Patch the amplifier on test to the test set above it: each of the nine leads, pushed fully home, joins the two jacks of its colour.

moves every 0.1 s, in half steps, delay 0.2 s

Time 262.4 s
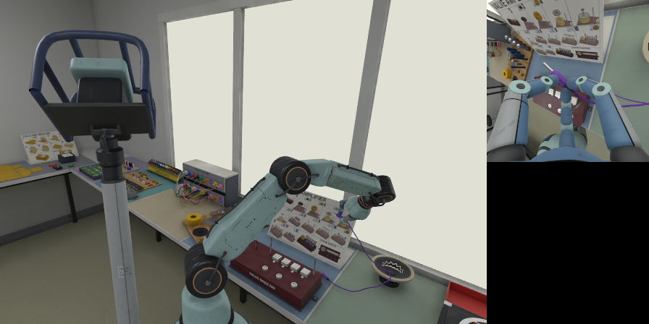C518 R607625497487578561532562428012t500475646i509501644m491501644e534566439

R492364506508514486500
R494364506510514486500
R494366506512512486500
R494368506512512484500
R494372504512512484500
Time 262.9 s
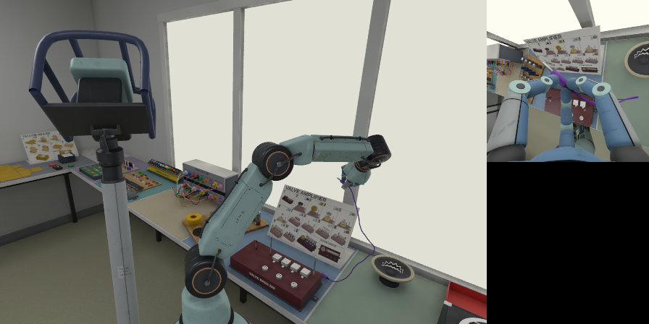C518 R605591498503574568531564429012t500475646i509501644m491501644e520555435

R496378502512512486500
R500380500512512486500
R500386500514510486500
R500388500514510486500
R498388500514510484500
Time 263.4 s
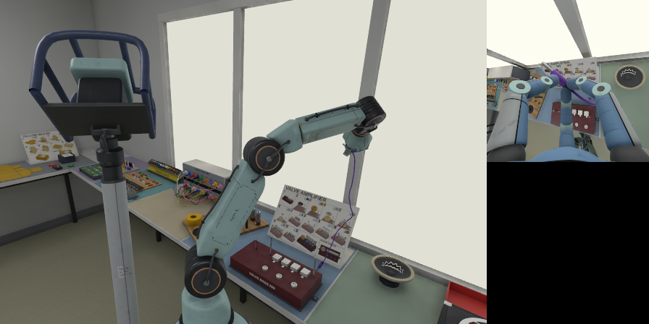C518 R605554499522563575533567434012t500475646i509501644m491501644e515552433

R498386500516508482500
R500386498516508480500
R500392496516508480500
R494408492516508484500
R488424482514508490500
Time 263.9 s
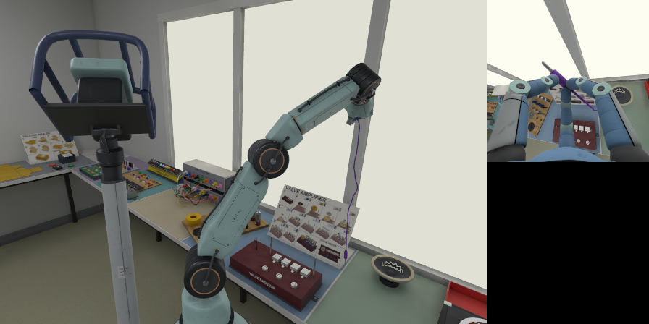C518 R604527499536549579538569439012t500475646i509501644m491501644e520554431

R480448468512512504500
R476470458512516516500
R470480452512518522500
R466484450510518524500
R468488448510518522500
